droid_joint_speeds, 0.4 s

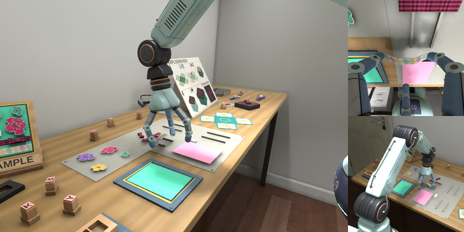R joints 5 46 85 2 55 123, 496 -41 47, -24 4 -97, -62 -78 12, 103, tips 0 -60 147, 51 29 147, -51 29 147. Torso joints 286. Base. Camera 247 502 308, 38 -87 -31, -91 -41 2

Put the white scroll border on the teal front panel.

[-0.34, -0.26, 0.60, 0.06, -0.35, 0.29, 0.28, 0.000, 0.000, 0.000, 0.000, 0.000, 0.000, 0.000, 0.000, 0.000, 0.000, 0.000, 0.000, 0.000]
